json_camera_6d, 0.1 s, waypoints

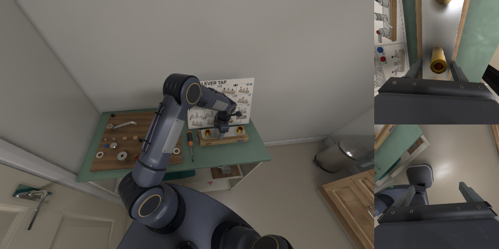R 470 106 294, 0 62 78, 90 34 -27, 110. L 194 48 809, 2 62 78, 11 78 -62, 67. Base. Head 25 52. Camera 1583, 0 -62 -78
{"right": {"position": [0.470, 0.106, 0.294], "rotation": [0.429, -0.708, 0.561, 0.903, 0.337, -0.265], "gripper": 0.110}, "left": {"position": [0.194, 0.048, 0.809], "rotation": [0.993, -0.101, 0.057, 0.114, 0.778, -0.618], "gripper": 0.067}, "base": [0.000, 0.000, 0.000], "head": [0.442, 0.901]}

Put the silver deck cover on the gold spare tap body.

{"right": {"position": [0.471, 0.106, 0.294], "rotation": [0.429, -0.709, 0.560, 0.903, 0.337, -0.265], "gripper": 0.110}, "left": {"position": [0.195, 0.048, 0.808], "rotation": [0.993, -0.093, 0.067, 0.114, 0.780, -0.615], "gripper": 0.077}, "base": [0.000, 0.000, 0.000], "head": [0.439, 0.901]}
